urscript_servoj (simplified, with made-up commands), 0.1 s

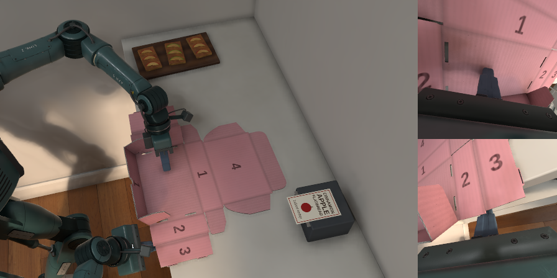R joints 66 63 -96 134 -156 56 -82, 416 -167 841, 61 25 -75, -1 -94 -33, 0. L joints 84 30 -93 89 -84 66 -124, 495 44 875, 1 -36 -93, -1 -93 36, 0. Torso joints 358. Base. Camera 438 -666 1932, 15 58 -80, 97 -26 -1
right: servoj([1.1516, 1.0973, -1.6811, 2.3329, -2.7280, 0.9834, -1.4375])
right: rq_move(255)
left: servoj([1.4668, 0.5184, -1.6294, 1.5523, -1.4680, 1.1442, -2.1585])
left: rq_move(255)
set_torso([0.358])
set_base([0.000, 0.000, 0.0000])

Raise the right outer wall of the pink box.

right: servoj([1.2073, 1.0725, -1.6604, 2.3550, -2.6493, 1.0649, -1.4711])
left: servoj([1.4422, 0.5067, -1.6480, 1.5340, -1.4794, 1.1330, -2.1651])
set_torso([0.357])
